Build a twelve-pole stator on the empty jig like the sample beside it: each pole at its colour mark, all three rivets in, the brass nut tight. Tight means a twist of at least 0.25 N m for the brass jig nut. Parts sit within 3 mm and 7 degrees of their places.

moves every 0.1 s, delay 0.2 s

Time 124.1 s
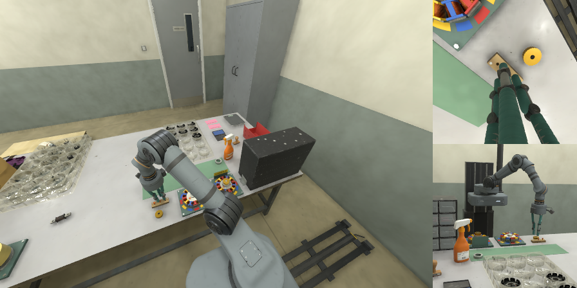C539 R418687360500600500535499406024e454572336

hold
hold
R500500501500500500500
R500500500
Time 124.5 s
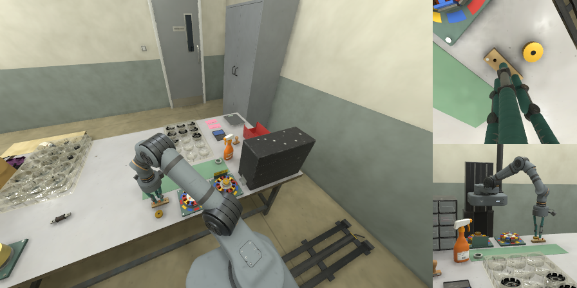C539 R415690360500600500535500406024e450576336

hold
R500502500
R500506500
R499509500
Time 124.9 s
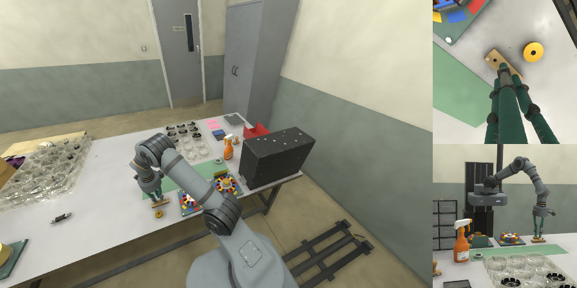C539 R415690360500600500535500406024e450576336

R499509500
R500507500
R500504500
hold
